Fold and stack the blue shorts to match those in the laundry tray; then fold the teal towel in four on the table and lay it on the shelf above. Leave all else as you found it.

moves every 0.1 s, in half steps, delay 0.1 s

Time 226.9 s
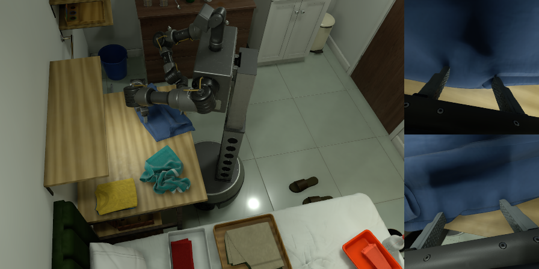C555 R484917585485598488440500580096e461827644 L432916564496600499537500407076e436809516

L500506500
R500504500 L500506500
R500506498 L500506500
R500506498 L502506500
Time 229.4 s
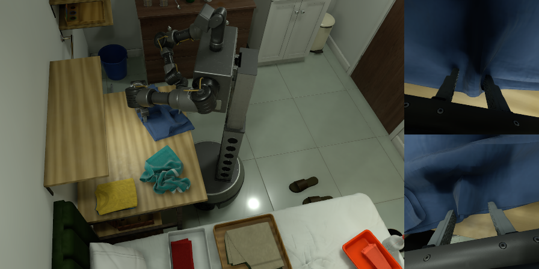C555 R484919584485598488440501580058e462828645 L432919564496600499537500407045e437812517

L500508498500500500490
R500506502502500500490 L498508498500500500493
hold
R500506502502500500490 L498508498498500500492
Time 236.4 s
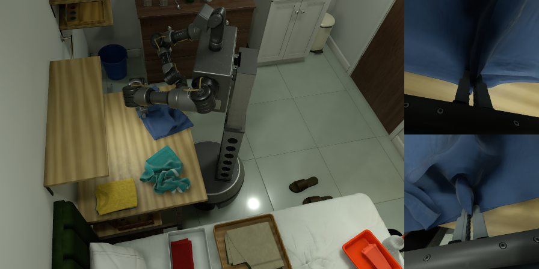C555 R482910585486599493439497579006e455822636 L431910563498600499540500408008e434805513

R478422508509484497500e447400454 L493422481505482497500
R472426511507482497500e458400476 L490426476505480495500
R469430513507482497500e468410496 L489428474505480495500
R465430512507480497500 L491430474505478497500
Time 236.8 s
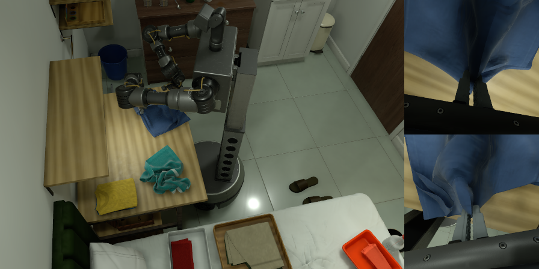C555 R478896586488599496431495572006e448807631 L430896559501600503551502414008e430798506

R464430510506478499500 L491430474504476499500
R462432507504478501500 L493432472506476499500
R462434509502478502500e494414519 L491432472506474499500
R458434509502476502500e493400517 L491434470506474499500e495454450
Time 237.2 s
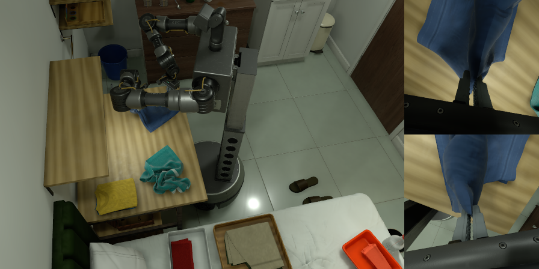C555 R469880589489599497420492559006e444786635 L428880553500600508566505425008e426788492

R454434508504476503500e501406518 L491434470506474499500
R454434506504476503500e507424528 L493436472506474501500
R454434506502476502500e512428533 L495434473506474501500
R454434506502476502500e516434535 L496434477506474499500
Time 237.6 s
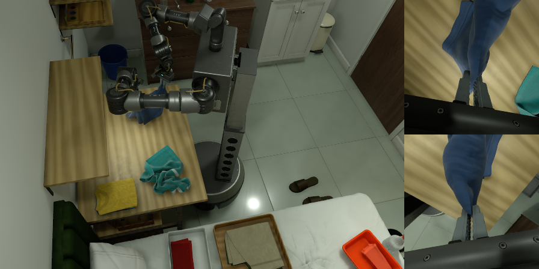C555 R460867590487599497411490544006e445768640 L426866547498599512579509439008e426778481

R456436506504476503500e516440533 L500436480504474499500
R455434504501474504500e519442532 L501432482504474501500e509440471
R455432502499474506500 L503432482504474503500e508430477
R457434500499476506490 L505432483504474503500
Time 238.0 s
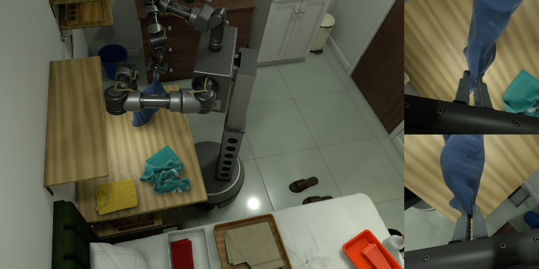C555 R451855591486599496405487530006e448759645 L426855543495599514588511453008e426771476

R459434501499476506500 L505432483504474503500
R457432500499476504500 L503432484504474503500e516434480
R455432500499474504500 L503434484504474503500e521422487
R456432498499474506500 L504432487502474502500e520432489
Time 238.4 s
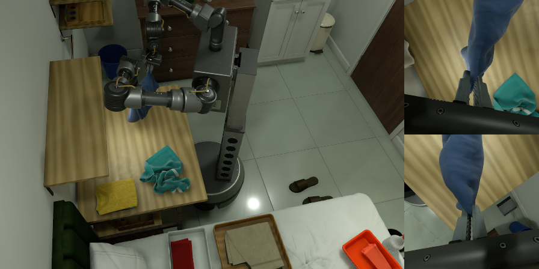C555 R443841591483598493402484513006e453749651 L426841540490598516595514471008e429759471

R460436499499476506500 L504434487502476502500e519448485
R468446498499482504500 L502446490502480502500e518450489
R478462498500486502500 L501464492502486502500e519450497
R488480498 L501482496e513468498
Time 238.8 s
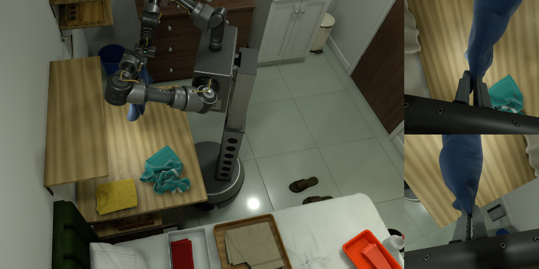C555 R435828591482598489402481497006e458740655 L427828537485598515598517488008e434743469

L500492498
hold
hold
hold
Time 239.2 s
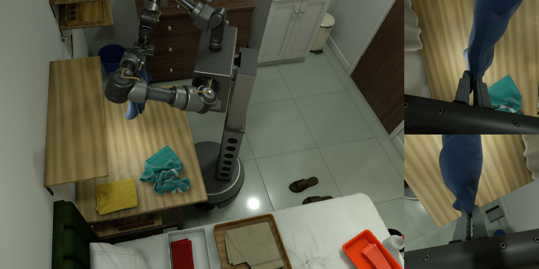C555 R434828591482598489402481496006e459740655 L427827537485598515598517488008e435742468

L502500500
hold
hold
hold
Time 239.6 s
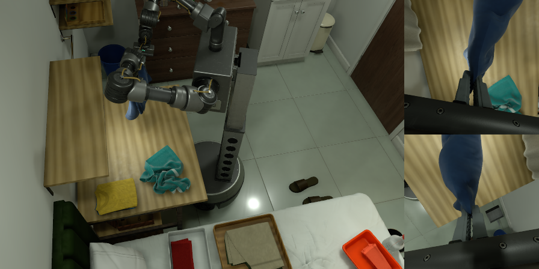C555 R434828591482598489402481496006e459740655 L427827537485598515598517488008e434742469

hold
hold
hold
hold
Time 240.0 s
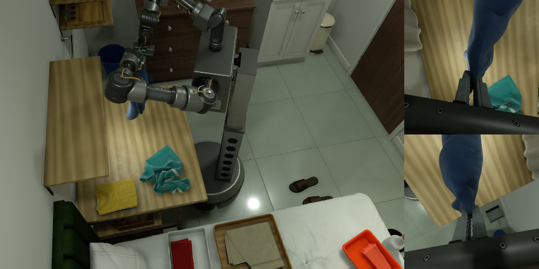C555 R434828591482598489402481496006e459740655 L427827537485598515598517488008e434742469

hold
hold
hold
hold
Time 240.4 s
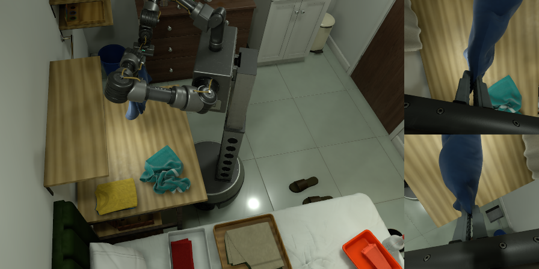C555 R434828591482598489402481497006e459740655 L427827537485598515598517488008e434742469

hold
hold
hold
hold
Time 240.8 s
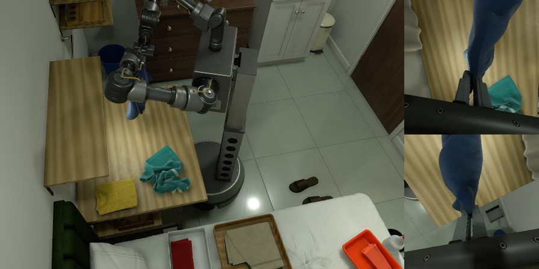C555 R434828591482598489402481497006e459740655 L427827537485598515598517488008e434742469

hold
hold
hold
hold
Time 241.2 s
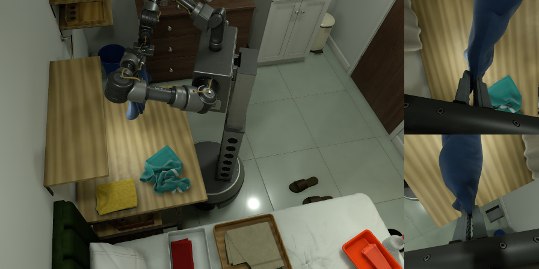C555 R434828591482598489402481497006e459740655 L427827537485598515598517488008e434742469

hold
hold
hold
hold
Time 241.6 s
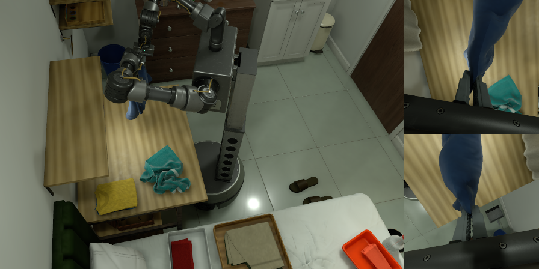C555 R434828591482598489402481497006e459740655 L427827537485598515598517488008e434742469

hold
hold
hold
hold
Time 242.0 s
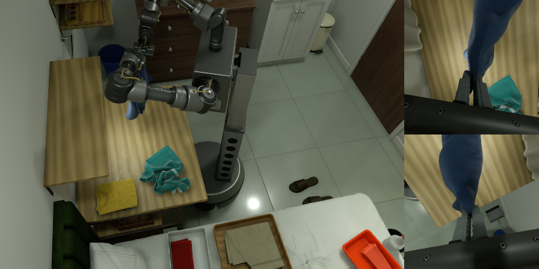C555 R434828591482598489402481497006e459740655 L427827537485598515598517488008e434742469

hold
hold
hold
hold
L500498500502498500497
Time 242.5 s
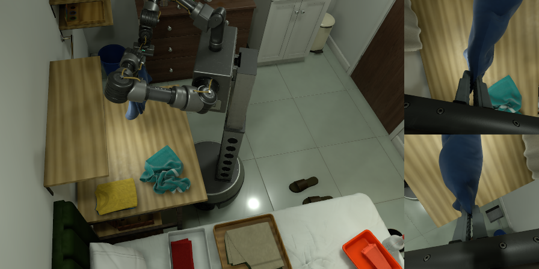C555 R434828591482598489402481497006e459740655 L427827537485598515598517488008e434742469

hold
L502498498500500500497
hold
hold
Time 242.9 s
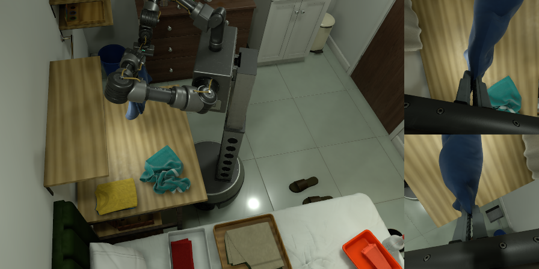C555 R434828591482598489402481497006e459740655 L427827537485598516598517489006e435742468

L500500502500500500497
hold
hold
hold
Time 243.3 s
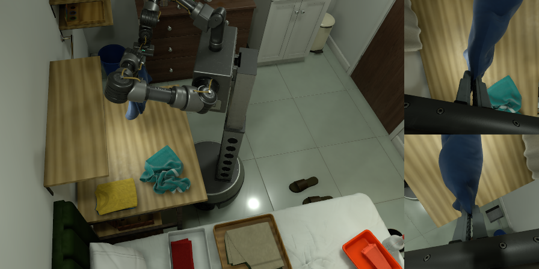C555 R434828591482598489402481497006e459740655 L427828537485598515598517488006e434742469

hold
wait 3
B497500507
B492500520
L503498496 B486500536
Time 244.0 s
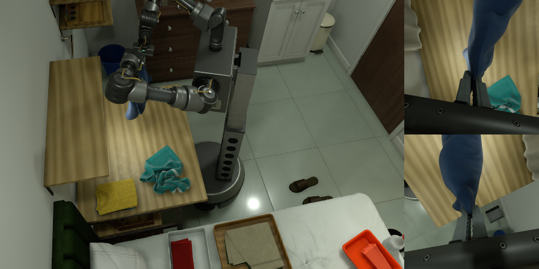C555 R434828589482598489402481494006e458740653 L428828535485598515598516491006e438742466

R505496495 L505496493 B481499550
R505496493 L508496491 B476499561
B473498568
R503498496500498500500 B472498571
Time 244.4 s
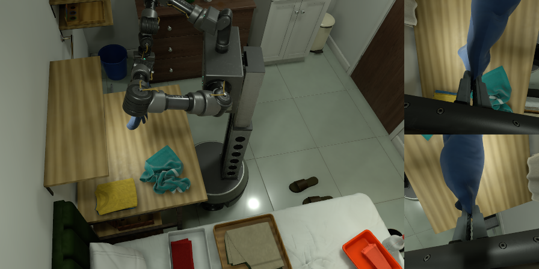C555 R439828568484598486404481478006e451740635 L443828513483598512598516508006e464742448

R502498500 L502498502500498500500 B472498572
B472498569
B475498562
B479499553
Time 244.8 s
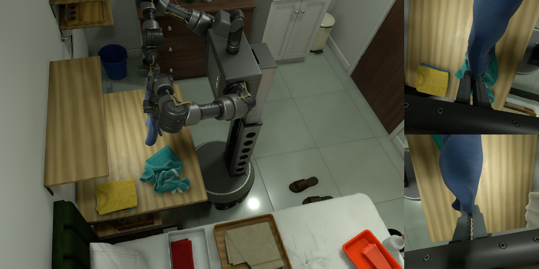C555 R448828547487598483410481460006e447740618 L462828495481598509595516526006e490742435

B484499541
R497500504 B489499527
R495502505 B495500512
R495502507 L493500505 B499500507
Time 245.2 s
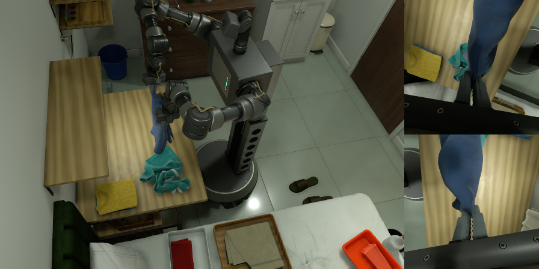C555 R456827536489598482415481450006e447740605 L475827485480598507592517536006e513742428

B501500513
L498500502500500500500 B500500526
R503498494 L505498495 B500500538
B500500548
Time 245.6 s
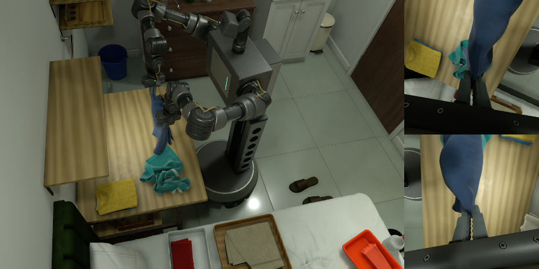C555 R455828532490598481418481446006e445740600 L477828482480598505590516541006e517742427

B500500556
B500500563
B500500570
R500498500 B500500575
